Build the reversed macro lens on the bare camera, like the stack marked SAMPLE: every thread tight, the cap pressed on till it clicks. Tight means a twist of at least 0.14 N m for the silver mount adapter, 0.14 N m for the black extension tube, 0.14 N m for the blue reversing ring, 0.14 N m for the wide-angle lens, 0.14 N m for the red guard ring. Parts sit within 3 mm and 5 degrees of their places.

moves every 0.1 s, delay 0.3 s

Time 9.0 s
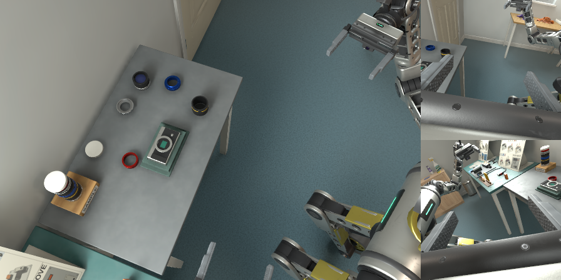C568 R586671371434519427428513568110e656719386 L515673260533521592593507465110e532718182

hold
B503500502
B511500508
B523500515
B535501522
B544501529
B552502534
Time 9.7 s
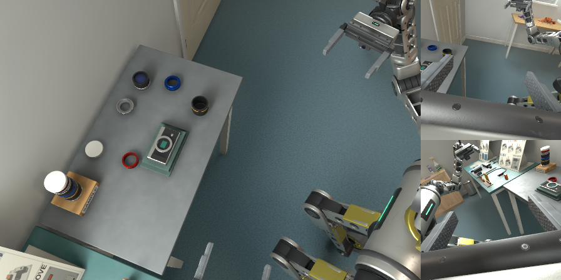C568 R584671372435519426427512567110e653719388 L514672260532521592594507466110e532718182

R499500500 B558502538
B562502541
L500500499 B564502543
B564503543
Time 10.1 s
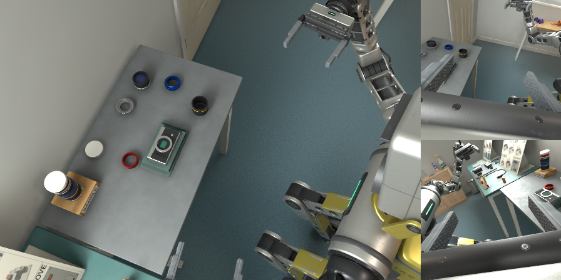C568 R555671380443519420421513560110e628719400 L498672261523521595597507475110e524718185

B562503541
B558502538
B552502535
B544501530
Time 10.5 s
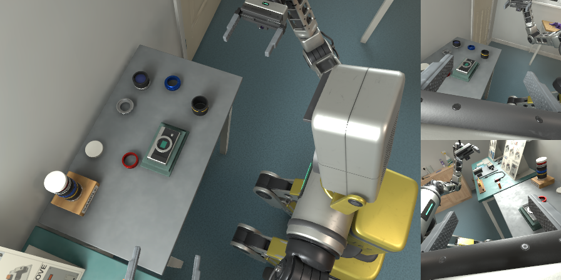C568 R517671386454519413414513549110e587719416 L476672260510521597599507488110e512718189

B534501523
B524500516
L501500501 B513500509
L500500501
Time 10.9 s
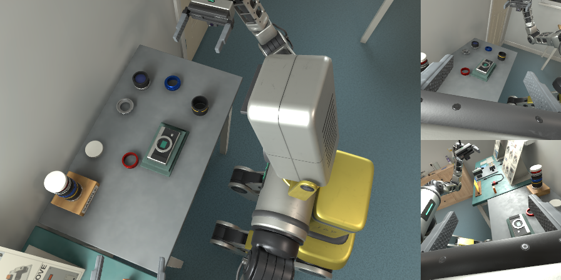C568 R488671387463519409409513540110e551719424 L459673258500521598600506498110e502718191

R502500500
hold
L500500500
hold
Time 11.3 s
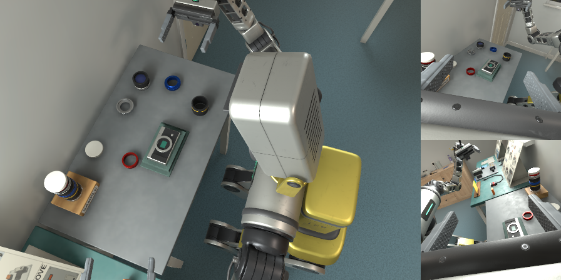C568 R481671387465519408408513538110e541719426 L455673257498521598600507501110e499718191

hold
R492511499507498504474
R482523498516496508500
R473533498524494511500
R468540498529492514500e481489499
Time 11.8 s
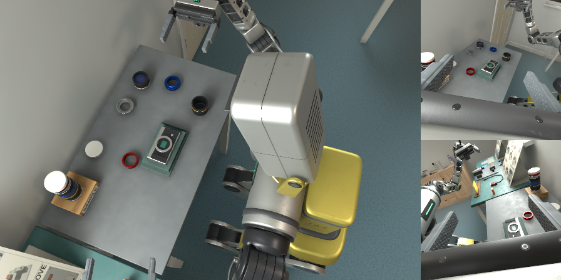C568 R482671387465519408408513538110e542719426 L456672257498521598600507501110e499718191

R466543498530488514500e486483502
R465544499530486513500e485480502
R466544500530484512500e482481499
R466544500530483511500e476485494
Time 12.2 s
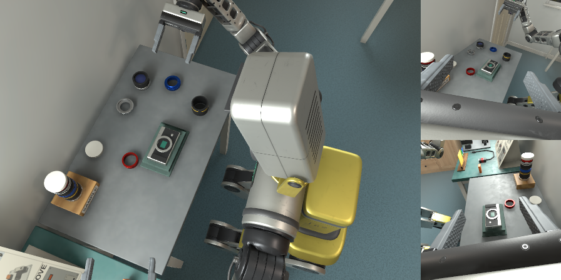C568 R471685386468543415405486528084e534716425 L456673257498521598600507501110e499718191

R466543500529481509500e475485492
R465543500529479508500e472487488
R465542501528477506500
R466542501527476503500
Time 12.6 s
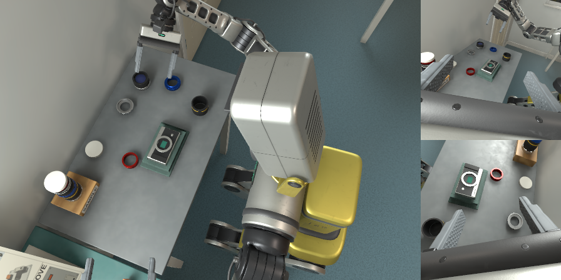C568 R455704385476572435408463493084e526709424 L456672257498521598600507501110e499718191

R466541501526475501500
R466540501525475500500
R470535500521478499500
R475529500518481498500
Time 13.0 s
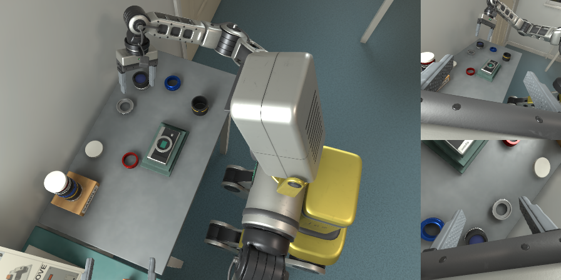C568 R442721385486590459419466452084e511704416 L456672257498521598600507501110e499718191

R481521501513485498500
R487514500508490498500
R494507500504496499500
hold
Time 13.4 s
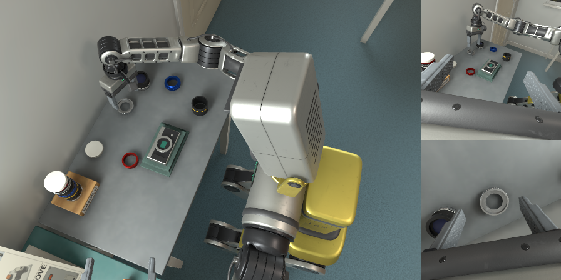C568 R429737386497599489443489419084e498700403 L456673257498521598600507501110e499718191

hold
hold
R500500500500500500500
hold
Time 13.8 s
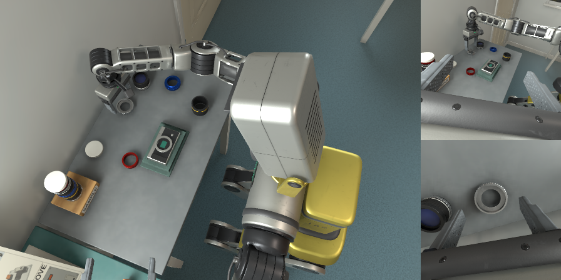C568 R424742386500600500454500411084e494698398 L456672257498521598600507501110e499718191

R500505499
R500513499
R500519499
R500520500
R500517500
R500512500
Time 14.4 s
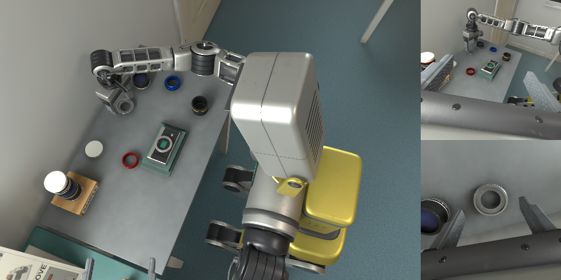C568 R424744386500600500454500411084e495700398 L456673257498521598600507501110e499718191

R501507500
hold
hold
hold
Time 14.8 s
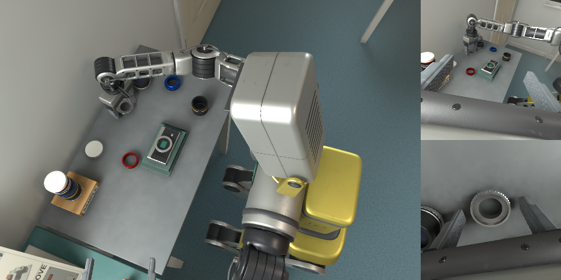C568 R424752386500600500454500411084e495703397 L456673257498521598600507501110e499718191

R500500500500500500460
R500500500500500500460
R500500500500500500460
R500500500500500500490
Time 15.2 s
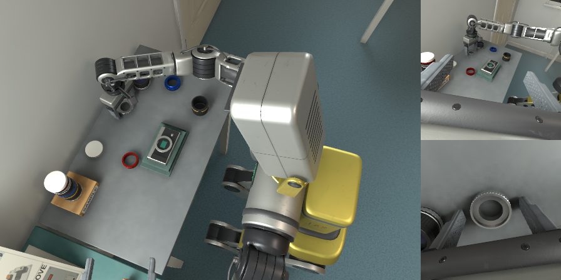C568 R425753386500600500454500411081e495703397 L456673257498521598600507501110e499718191

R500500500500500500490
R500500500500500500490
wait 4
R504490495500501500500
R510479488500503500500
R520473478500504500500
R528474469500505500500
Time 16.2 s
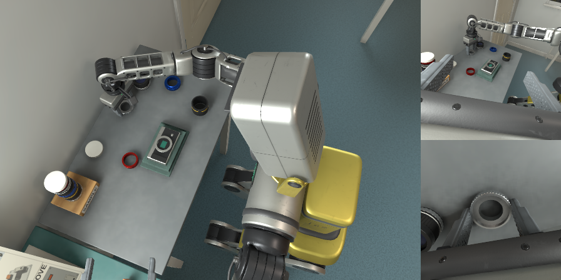C568 R425752385500600500453500412058e495703397 L456673257498521598600507501110e499718191

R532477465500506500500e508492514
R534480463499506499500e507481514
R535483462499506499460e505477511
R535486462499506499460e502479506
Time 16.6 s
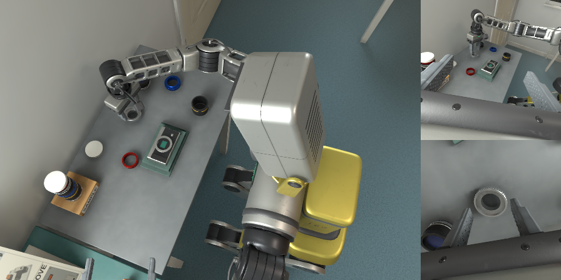C568 R434741375499600501448500415051e499703403 L456673257498521598600507501110e499718191

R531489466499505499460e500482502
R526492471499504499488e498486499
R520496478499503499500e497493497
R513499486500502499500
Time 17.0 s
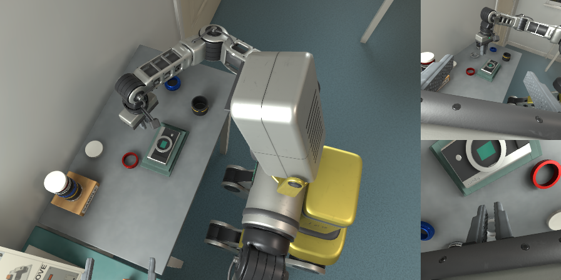C568 R448735360499600501441500419012e501694407 L456673257498521598600507501110e499718191

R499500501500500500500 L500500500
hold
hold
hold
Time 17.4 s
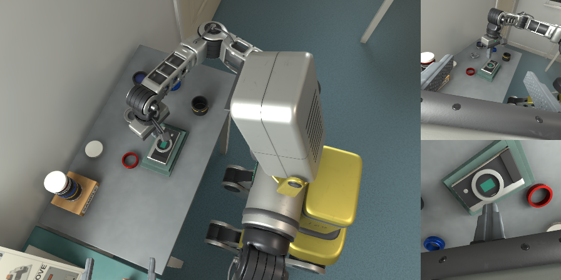C568 R457732351499600500437500422000e500690407 L456672257498521598600507501110e499718191

hold
R493503507500505500540
R485506516500511500540
R478509524500516500540
R473511529500520500540
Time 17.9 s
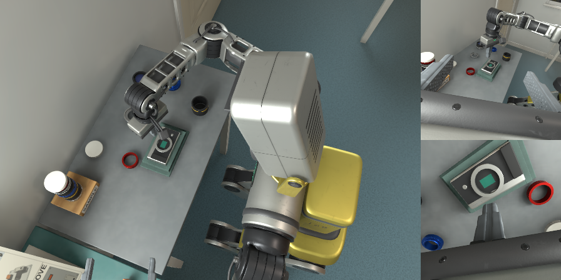C568 R455733353499600500437500422000e500690407 L456673257498521598600507501110e499718191

R470513531500522500535
R471512530500522500500
R474510527500519500500
R478508523500516500500
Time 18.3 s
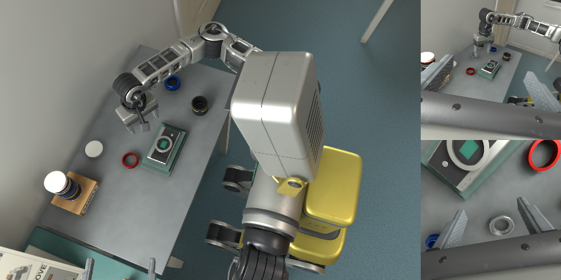C568 R445737364500600500419500442084e501692408 L456673257498521598600507501110e499718191

R484506517500512501500
R490504511500508501500
R495502505
R498501501
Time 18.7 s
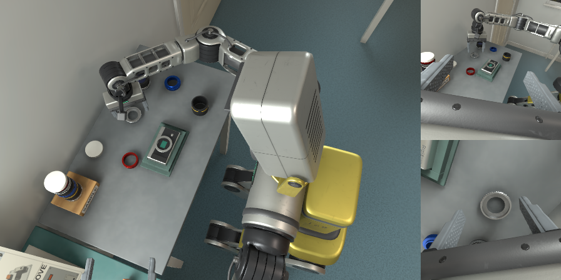C568 R434741375501600500406501466084e499693405 L456673257498521598600507501110e499718191

hold
hold
R500508500
R500517501
R500521501
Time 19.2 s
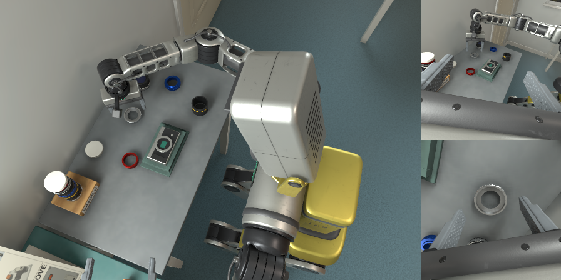C568 R432742377500600500404500471084e498693404 L456673257498521598600507501110e499718191

R500520501
R500515500
R500509500
R500504500
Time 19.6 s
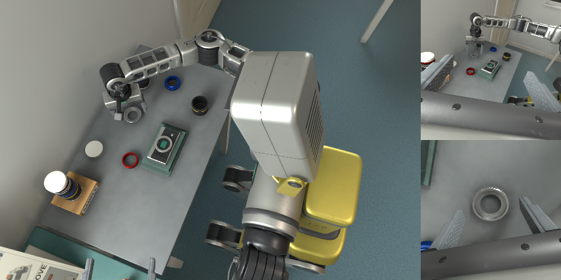C568 R432748377500600500404500471084e499696404 L456673257498521598600507501110e499718191

hold
hold
R500500500500501500460
R500500500500501500460
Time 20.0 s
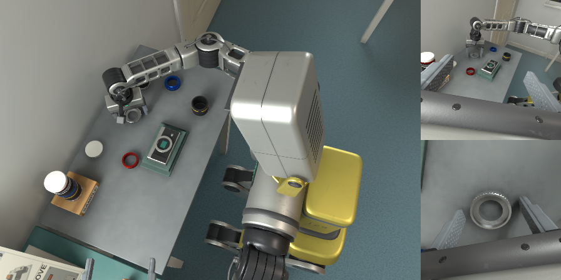C568 R432753377500600500404500471084e499698404 L456673257498521598600507501110e499718191

R500500500500500500460
R500500500500500500490
R500500500500500500490
R500499500500500500490
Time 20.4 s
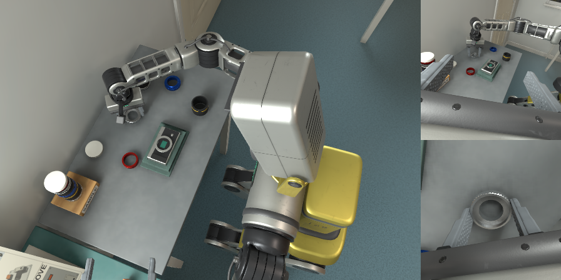C568 R432753377500600500404500472058e499698404 L456673257498521598600507501110e499718191

hold
hold
R500500500
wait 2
R503487497500494500500
R507474492500488500500
R517466481500483500500
R527466471500480500500
R533471465500478500500
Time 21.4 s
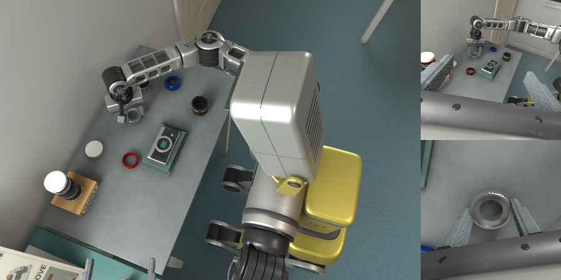C568 R433749376500600500406500465058e499697404 L456673257498521598600507501110e499718191

R536479462500477499500
R534487464500480499500
R529492469500484499500
R521496477500488499500
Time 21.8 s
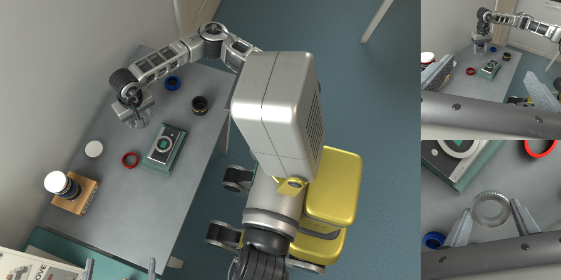C568 R445736363499600500421499438058e501692408 L456673257498521598600507501110e499718191

R514498484500492499500
R507499492500496500500
hold
R500500500
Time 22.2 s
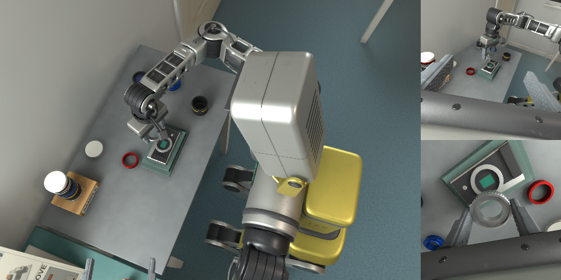C568 R456732351500600500437500422058e500690407 L456673257498521598600507501110e499718191

hold
R500501499
R503503497
R507506495
R509509494
R509512494499500499500
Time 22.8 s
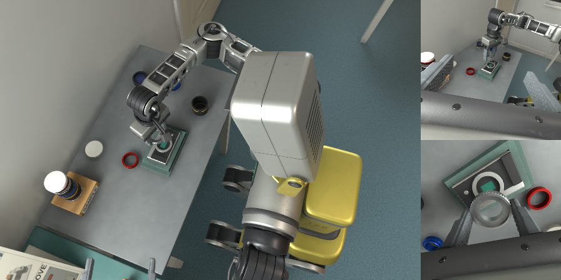C568 R457732350500600500439500421058e500690407 L456673257498521598600507501110e499718191

R506513495
R502512498
R501510500
R500507500
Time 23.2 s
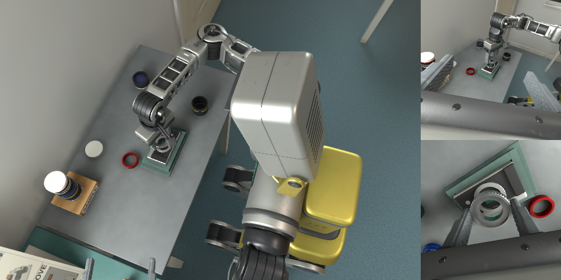C568 R461736348500600500439500421058e500693407 L456673257498521598600507501110e499718191

R500505500
R500504500500501500500
R500503500500506500500
R500502500500515500500
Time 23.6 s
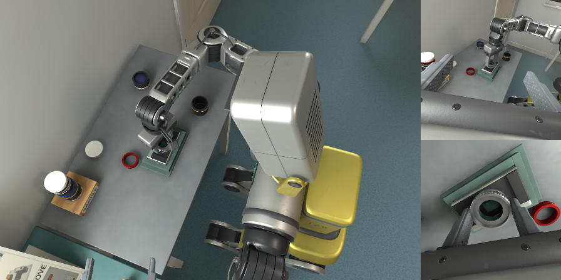C568 R461741347500600500439500421058e501695407 L456673257498521598600507501110e499718191

R500502500500532500500
R500502500500547500500
R500502500500554500500
R500502500500555500500
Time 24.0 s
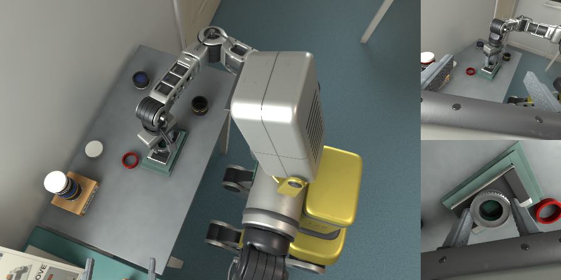C568 R461741347500600500434500425058e501695407 L456673257498521598600507501110e499718191

R500502500500555500500
R500502500500555500500
R500502500500555500500
R500502500500555500500
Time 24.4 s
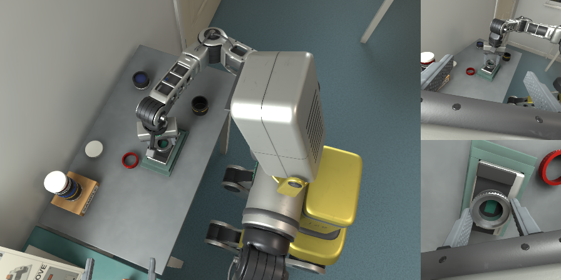C568 R461741347500600500400500496058e501697407 L456673257498521598600507501110e499718191

R500502500500555500500
R500502500500555499500
R500502500500555499500
R500502500500555500500
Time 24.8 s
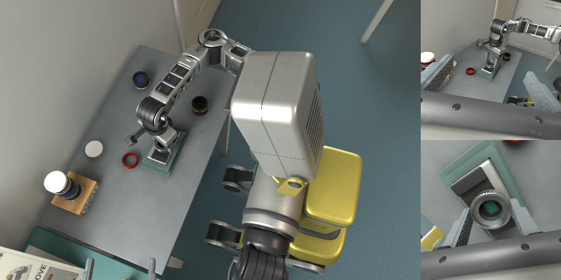C568 R461741347500600500430500571058e501698407 L456673257498521598600507501110e499718191

R500502500500555500500
R500502500500555500500e499494500
R500502500500555500500
R500502500500555500500e501498502
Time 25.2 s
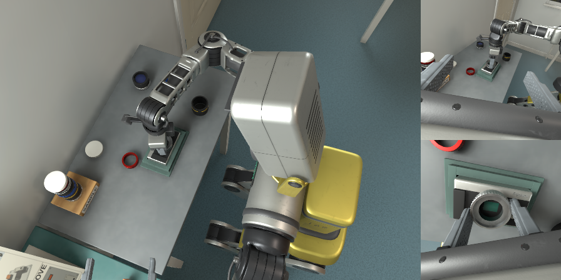C568 R461741347500600500505500600058e501699406 L456673257498521598600507501110e499718191

R500502500500555500500
R500502500499555500500
R500502500499555500500
R500502500500551500500
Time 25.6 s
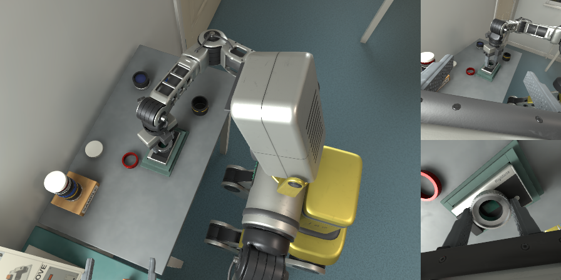C568 R461741347500600500577500563058e501698406 L456673257498521598600507501110e499718191

R500502500500532500500
hold
R500502500500502500500
hold
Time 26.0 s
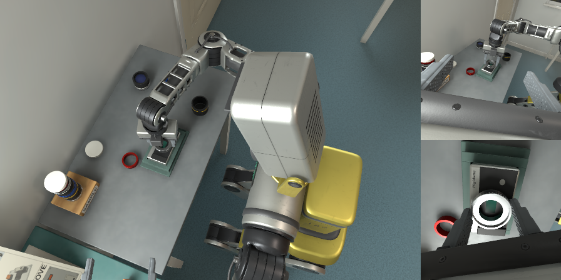C568 R461741347500600500599500488058e501699406 L456673257498521598600507501110e499718191

R500500500
hold
hold
hold
R500500500500500500514
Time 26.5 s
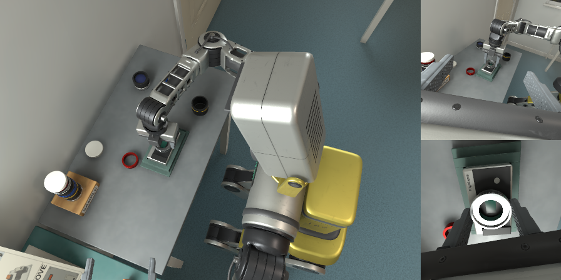C568 R461741347500600500598500478058e501699406 L456673257498521598600507501110e499718191

R500500500500500500510
hold
hold
R500500500500498500500
R500501500500482500500
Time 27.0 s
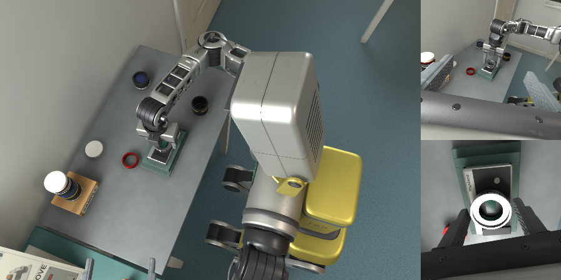C568 R461741347500600500598500478068e501699406 L456673257498521598600507501110e499718191

R500502500500462500500
R500501500500451500500
R500500500500448500500
R500500500500447500500
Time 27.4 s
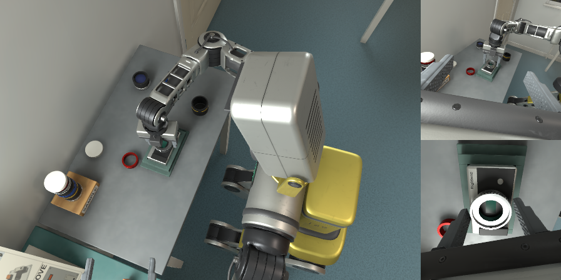C568 R461742347500600500600500497068e501699406 L456673257498521598600507501110e499718191

R500500500500447500500
R499500500500448500500
R500500500500448500500
R500500500500448500500
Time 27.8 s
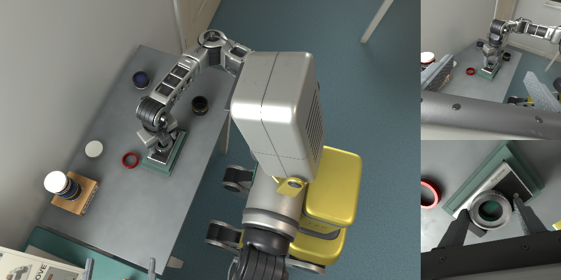C568 R461742347500600500572500570068e501698406 L456673257498521598600507501110e499718191

R500500500500448500500
R500500500500448500500
R500500500499447500500
R500500500499447500500
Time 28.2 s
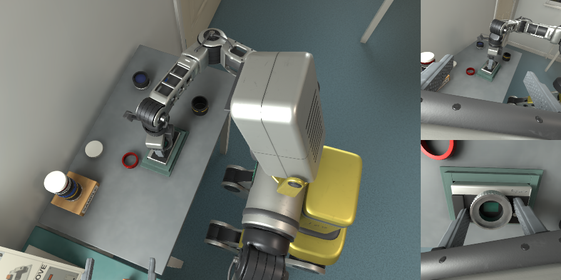C568 R461742347500600500510500599068e500697406 L456673257498521598600507501110e499718191

R500500501500448500500
R500500500500448501500
R500500500500448500500
R500500500500448500500
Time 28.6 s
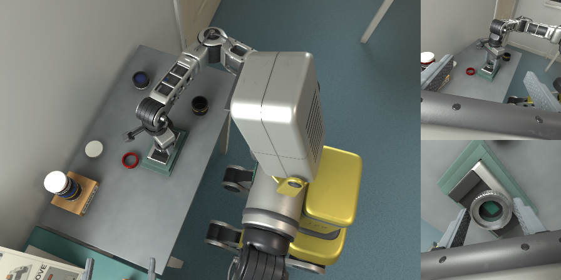C568 R461742347500600500428500570068e501696407 L456673257498521598600507501110e499718191

R500500500500448500500
R500500500500448500500
R500500500500448500500
R500499500500447500500
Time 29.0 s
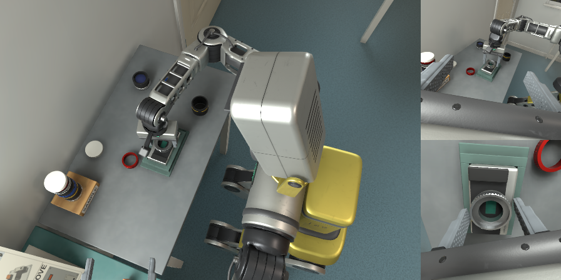C568 R461742347500600500400500497068e501695407 L456673257498521598600507501110e499718191

R500499500500449500500
R500500500500466500500
R500500500500487500500
R500500500
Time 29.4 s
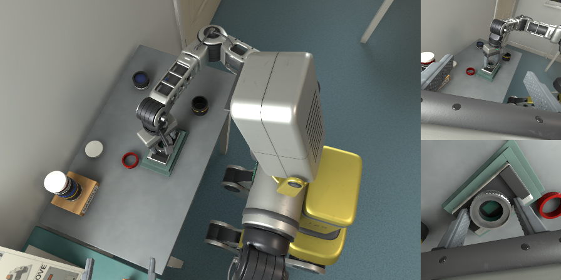C568 R461742347500600500432500426068e501694407 L456673257498521598600507501110e499718191

R500500500500500500460
R500500500500500500460
R500500500500500500460
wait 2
R500500500500500500460
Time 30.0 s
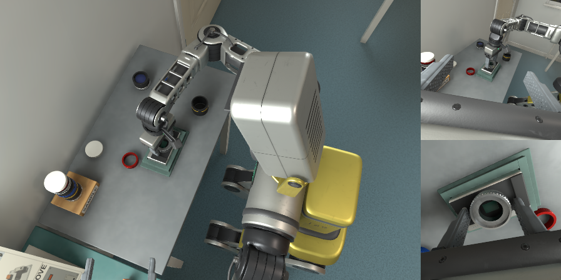C568 R461742347500600500449500414068e501694407 L456673257498521598600507501110e499718191

R500500500500502500490
R500500500500518500490
R500501500500539500490
R500501500500550500500
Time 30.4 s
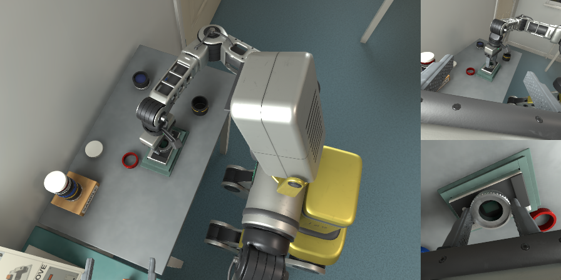C568 R461742347500600500449500414057e501694407 L456673257498521598600507501110e499718191

R500501500500553500500
R500501500500553500500
R500501500500553500500
R500501500500553500500
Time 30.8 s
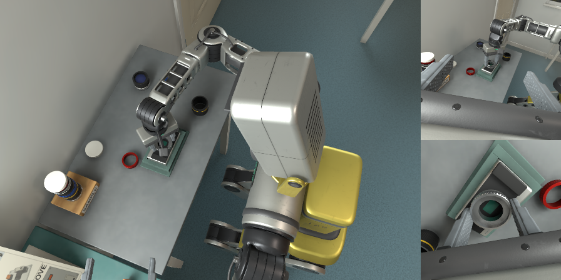C568 R461742347500600500414500448057e501695407 L456673257498521598600507501110e499718191

R500501500500552500500e500499500
R500501500500552500500
R500501500500553500500
R500501500500553500500
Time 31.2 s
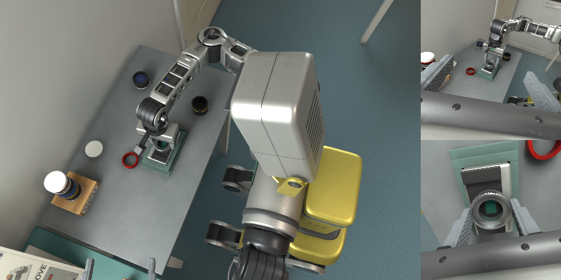C568 R461742347500600500407500536057e501696407 L456673257498521598600507501110e499718191

R500501500500553500500
R500501500500553500500
R500501500500553500500
R500501500500553500500
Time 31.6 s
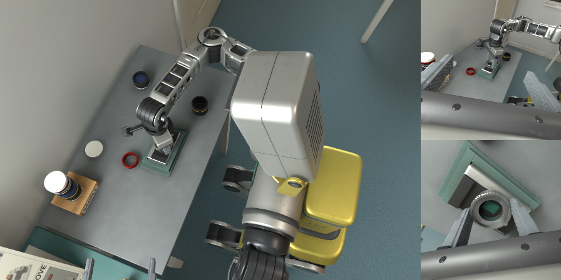C568 R461742347500600500461500592057e501696407 L456673257498521598600507501110e499718191

R500501500500553500500
R500501500500552500500
R500501500500552500500
R500501500500553500500
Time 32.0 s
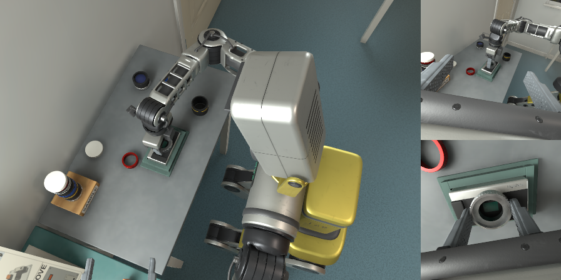C568 R461742347500600500540500592057e501697407 L456673257498521598600507501110e499718191

R500501500500553500500
R500501500500553500500
R500501500500551500500
R500501500500534500500
